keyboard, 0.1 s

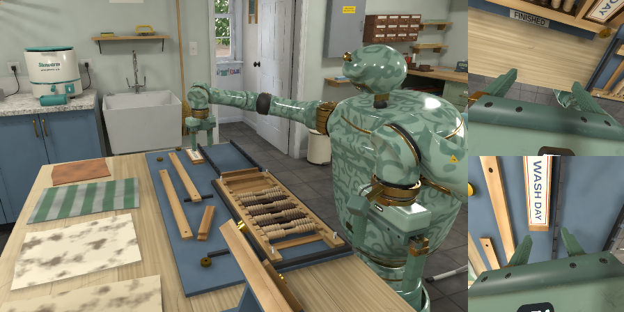R -133 458 1279, 0 100 0, 83 0 56, 58. L 245 380 477, 0 100 1, -33 -1 95, 110. Base. Camera 1420, 0 37 93, 100 1 0

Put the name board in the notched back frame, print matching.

R> a10 w15 e4
